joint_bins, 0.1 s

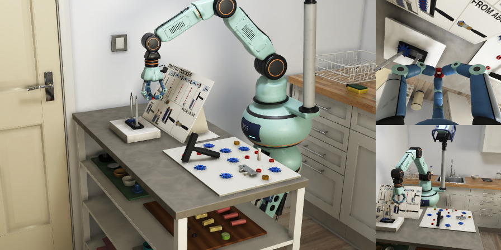R joints 10 31 85 1 60 -95, 544 -98 1040, -1 0 -100, 11 99 0, 14, tips 0 -15 131, 14 8 132, -13 7 132. Torso joints 308. Base. Camera 1498 1942 1717, -46 -82 -33, -88 48 1

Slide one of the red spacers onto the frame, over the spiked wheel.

134 134 113 128 138 116 0 128 128 128 128 128 128 128 128 128 128 128 128 128
